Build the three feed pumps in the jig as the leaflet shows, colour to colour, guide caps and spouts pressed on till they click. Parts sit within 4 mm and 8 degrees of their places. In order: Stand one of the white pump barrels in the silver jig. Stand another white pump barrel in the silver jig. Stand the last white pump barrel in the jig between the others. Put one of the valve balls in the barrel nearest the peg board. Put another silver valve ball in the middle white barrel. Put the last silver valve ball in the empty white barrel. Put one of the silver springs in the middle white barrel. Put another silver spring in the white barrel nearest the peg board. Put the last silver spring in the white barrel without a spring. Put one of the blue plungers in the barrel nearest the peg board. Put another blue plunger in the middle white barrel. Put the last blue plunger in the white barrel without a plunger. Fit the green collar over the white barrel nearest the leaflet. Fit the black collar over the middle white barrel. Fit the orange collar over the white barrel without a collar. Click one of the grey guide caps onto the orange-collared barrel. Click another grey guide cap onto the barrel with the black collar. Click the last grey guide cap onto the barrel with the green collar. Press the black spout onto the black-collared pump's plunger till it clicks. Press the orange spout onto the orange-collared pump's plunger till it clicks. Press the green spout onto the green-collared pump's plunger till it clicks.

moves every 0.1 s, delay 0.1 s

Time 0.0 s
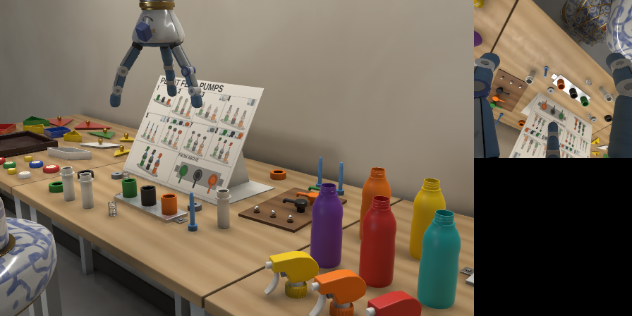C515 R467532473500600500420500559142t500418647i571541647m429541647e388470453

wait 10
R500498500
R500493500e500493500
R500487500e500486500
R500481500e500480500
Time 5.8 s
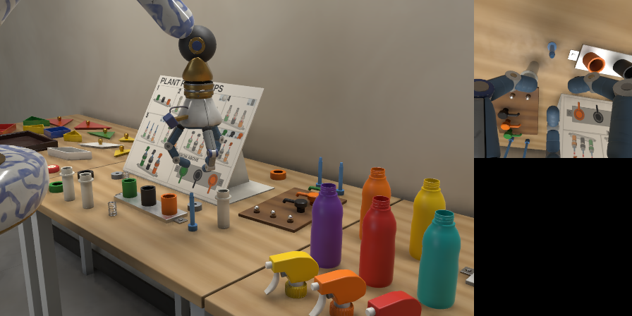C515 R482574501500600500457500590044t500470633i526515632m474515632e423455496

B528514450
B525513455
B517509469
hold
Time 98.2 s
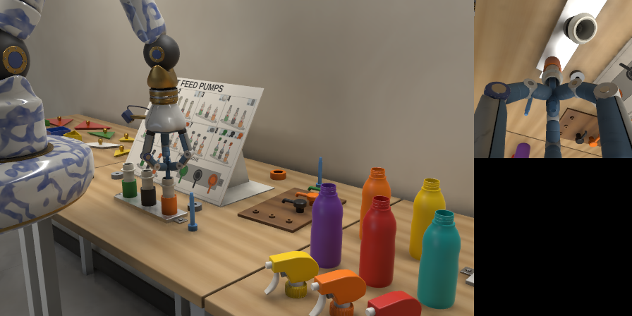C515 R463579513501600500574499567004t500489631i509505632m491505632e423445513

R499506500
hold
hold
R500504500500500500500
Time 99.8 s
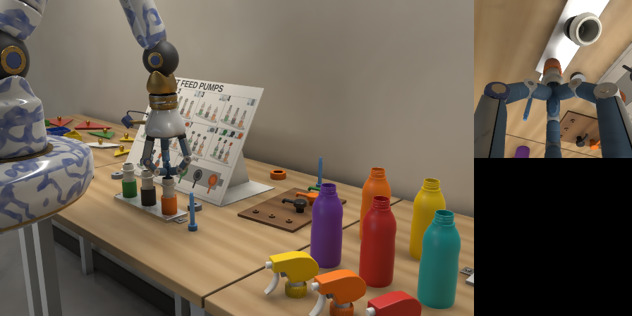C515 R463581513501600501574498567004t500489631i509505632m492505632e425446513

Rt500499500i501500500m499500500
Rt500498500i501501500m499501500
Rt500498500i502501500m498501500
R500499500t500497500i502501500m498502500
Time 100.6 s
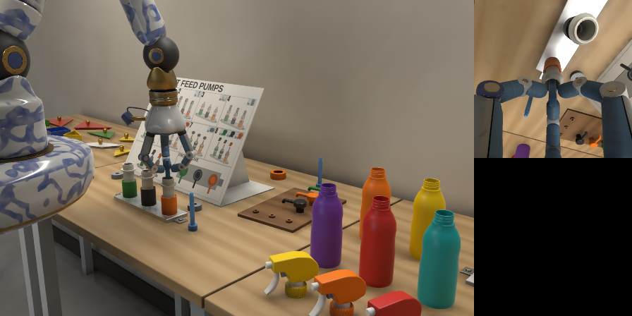C515 R463578514501600501574499567019t500482631i514509632m485509632e422444512

R508479493
R517489487
R524499480499499500500e514505500
R527507475499498500500e523509503
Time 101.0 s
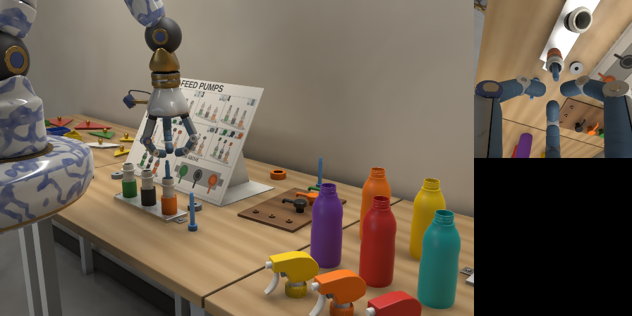C515 R466570511501600501574499567022t500481632i516510633m483509632e418441507

R523517471500498501500e532513501
R518525469e537515497
R512526476500499500500e532515496
R507521485e524512497
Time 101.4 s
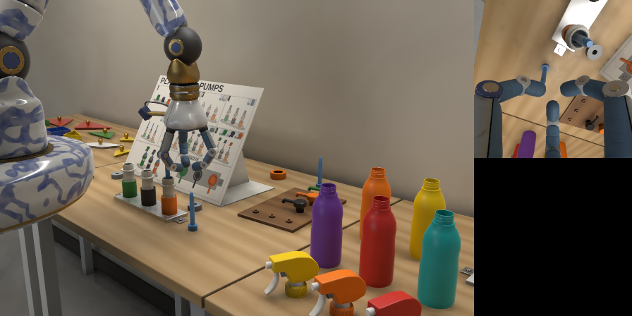C515 R475576499500600501573500569022t500481632i516510633m483509632e431446507

R503512493e513507498
Re504502499
hold
hold
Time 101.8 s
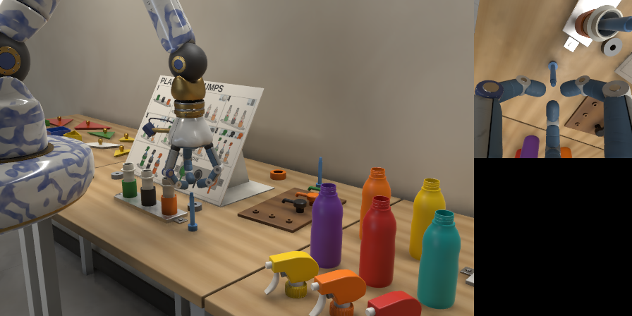C515 R477582495500600500572500569022t500481632i516510633m483509632e437449506

hold
R500512500
R499524501
R500527501
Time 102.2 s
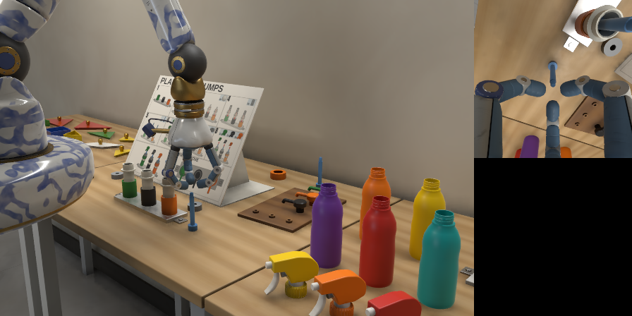C515 R477583495500600500572500569022t500481632i516510633m483509632e439450506

R500522500
R499513499500500500500
hold
hold
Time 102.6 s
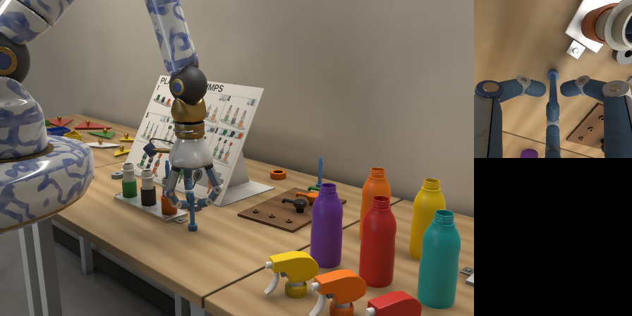C515 R477593495500600500572500569022t500481632i516510633m483509632e446456506

hold
Rt500503500i498498500m502499500
Rt500505500i496497500m504498500
Rt500505500i495497499
Rt500504500i495497499m504498500
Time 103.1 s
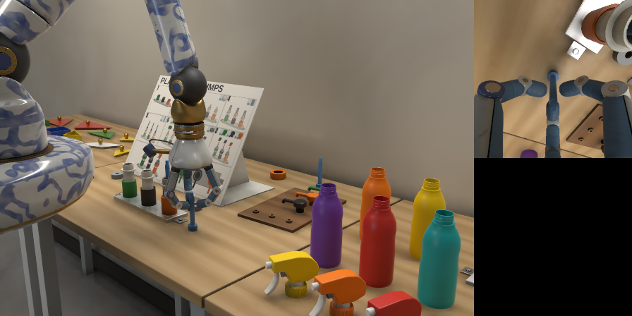C515 R477593495500600500572500569018t500484632i515508633m485508632e446456506

Rt500504500i495498500m504498500
Rt500504500i496498500m504498500
Rt500504500i496498500m504498500
Rt500502498i496498497m504498497
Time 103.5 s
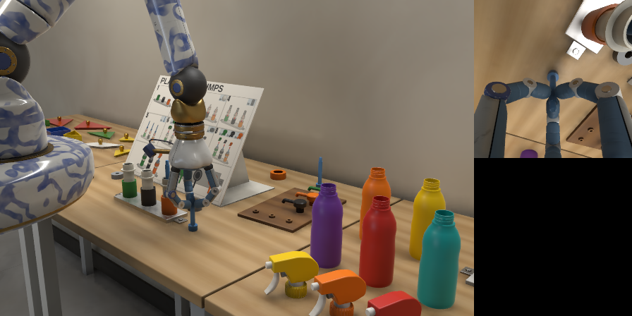C515 R477593495500600500572500569007t500489633i510506633m489506633e446456505

Rt500507494i489493490m511493490
Rt500512489i482490483m518490483
R500498500t500513489i482489482m518490483
R500487501t500513490i482489483
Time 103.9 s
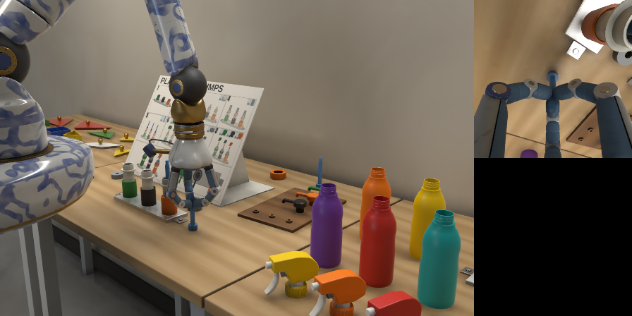C515 R477593495500600500572500569005t500490631i508505631m490505631e446456505

R498473502
R493459505
R488450509
R484447513499499500500
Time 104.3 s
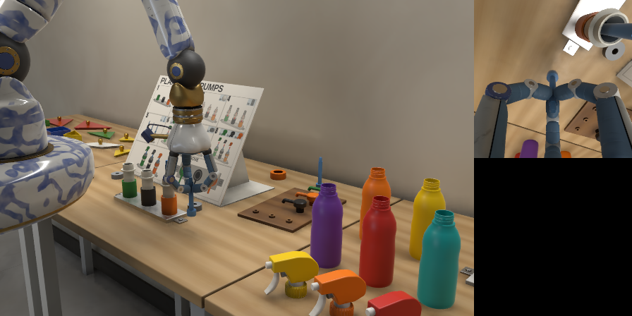C515 R476582496500600500572500569004t500490631i508505631m490505631e437449506

R481447517
R476452522
R472459527
R469477533
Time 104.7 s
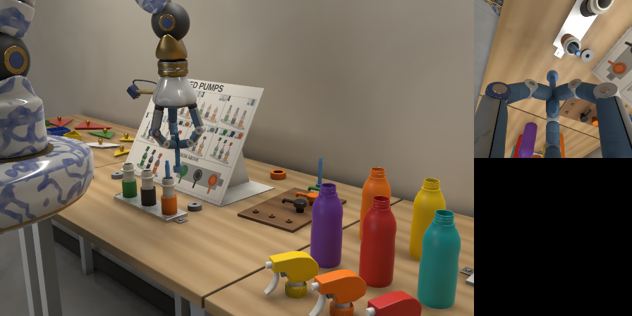C515 R468561503501600500572499570004t500490631i508505631m490505631e414437500

R468494538
R469512541500499501500e489503517
R471523539
R478528531
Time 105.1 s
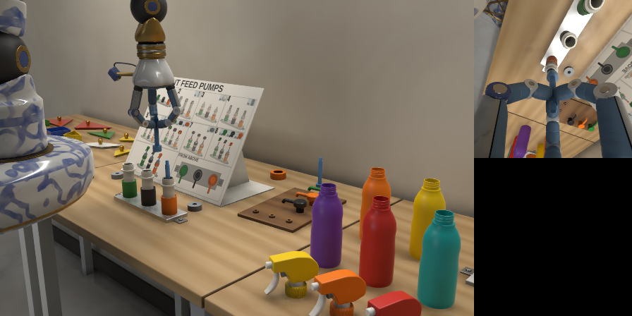C515 R455557518500600500571500570004t500490631i508505631m490505631e405434497

R487524520
R494515510
hold
hold
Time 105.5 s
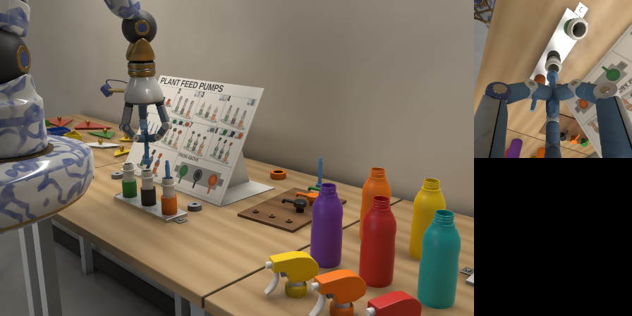C515 R449567528500600499571500570004t500490631i508505631m490505631e405438509

hold
R498506499501500500500
R497513499502500499500
R498516499
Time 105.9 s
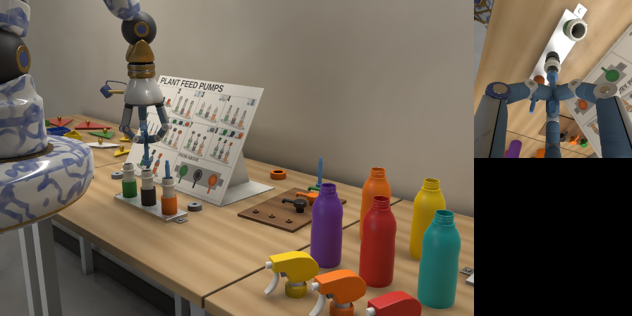C515 R448568528500600500571500570004t500490631i508505631m490505631e405439509

R500517500
R500521500
R499526500
R500525500
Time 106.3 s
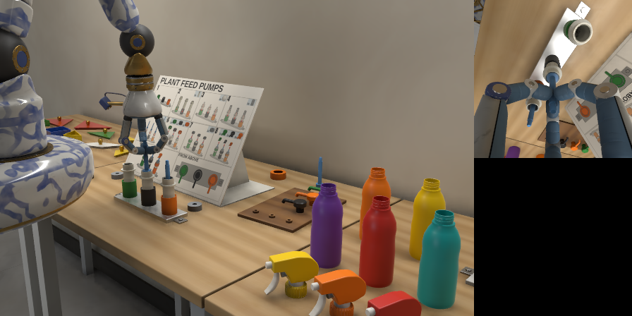C515 R448574528501600502571498570005t500490631i508505631m490505631e410441513

R499520500
R499513499
Rt500512491i483488484m519491485
R500504500
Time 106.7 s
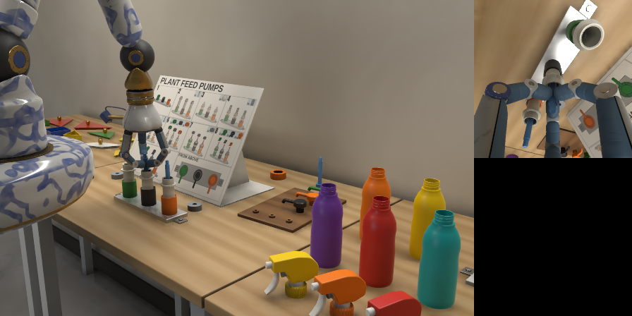C515 R448581528501600502571498570005t500490631i508505631m490505631e415445517

hold
hold
hold
R500502500t500509494i486491489m515493489
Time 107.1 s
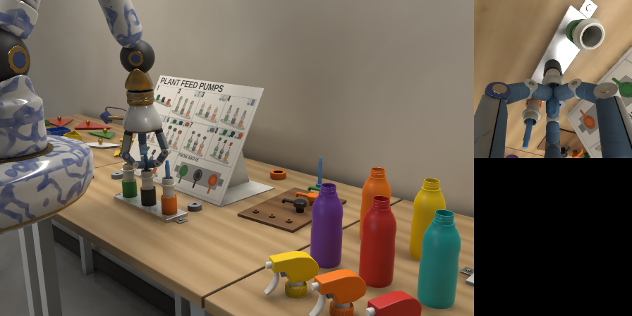C515 R448581528501600502571498570005t500490631i508505631m490505631e415445517

R500500500t500503498i495497497m506497497
Rt500499500i500500501m500500501
R500500500t500499500i501501500m499501500
Rt500498500i502501500m498501500
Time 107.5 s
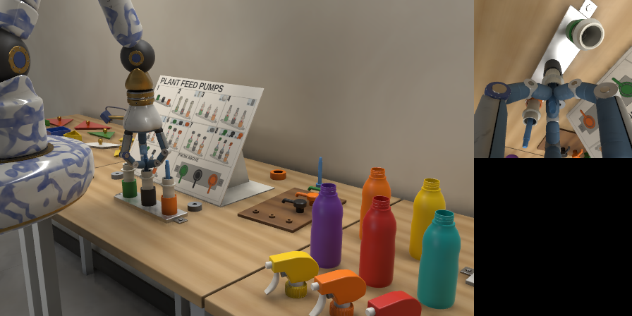C515 R448581528501600502571498570005t500490631i508505631m490505631e415445517

R500500500t500498499i502501499m498501499
R500495500t500494500i506503500m495503500
R500488500t500494501
R500479500i505502501m497502501
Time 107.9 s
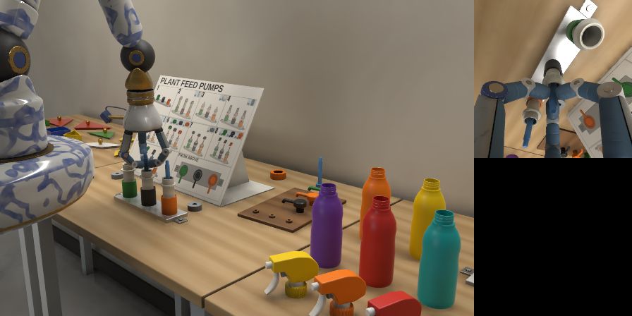C515 R448581528501600502571498570010t500487631i511507631m488507631e414444516

R500473500t500498501
R500474500t500499501
R500481500
R501489500
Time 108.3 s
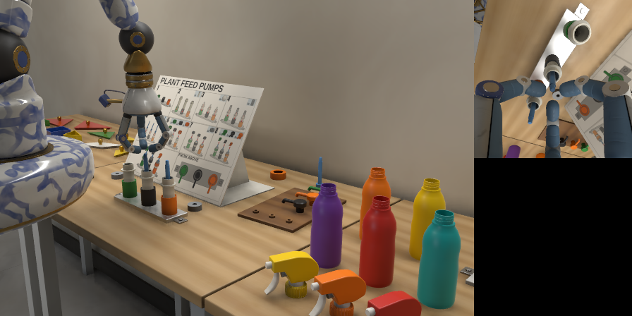C515 R448571528501600502571498570021t500481632i516509632m484509632e407439510

R500496500
hold
hold
B501500500
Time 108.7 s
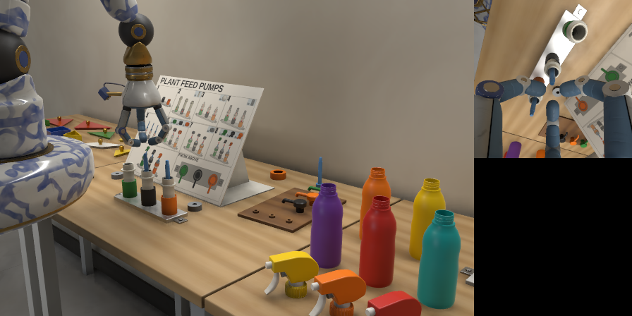C515 R448568528501600502571498570021t500481633i516509632m484509632e406438508

B506500500
B515500500
B526500500
B534500500
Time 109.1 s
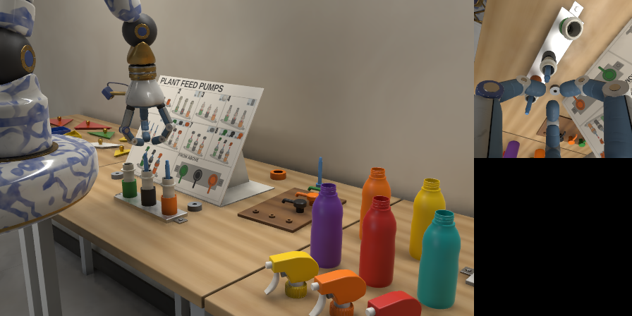C515 R451568530501600502571498570021t500481633i516509632m484509632e408438510

B537500500
B534500500
B529500500
B521500500
